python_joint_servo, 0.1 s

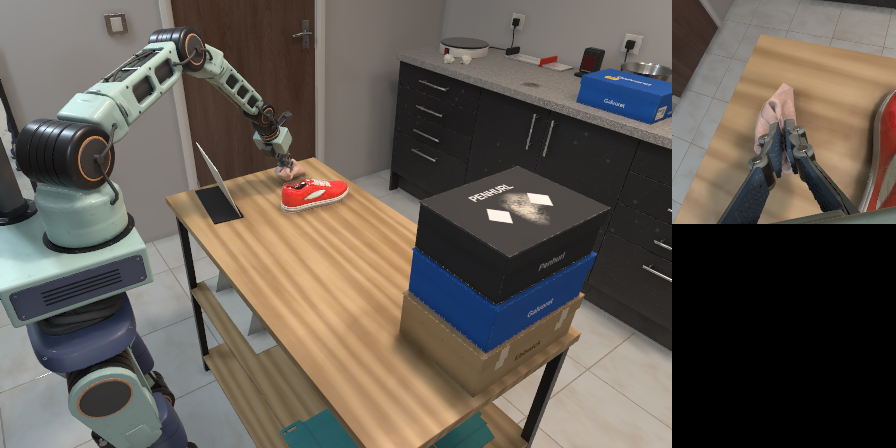R joints -40 70 -10 64 26 14 -17, 669 444 64, 45 30 -84, 55 -83 0, 6. Torso joints 452. Base. Camera -19 -844 762, 48 70 -53, 83 -56 2
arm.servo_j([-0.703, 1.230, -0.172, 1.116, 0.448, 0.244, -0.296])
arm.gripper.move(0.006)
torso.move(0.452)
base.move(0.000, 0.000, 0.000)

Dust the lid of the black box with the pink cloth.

arm.servo_j([-0.722, 1.113, -0.197, 1.188, 0.433, 0.299, -0.276])
arm.gripper.move(0.007)
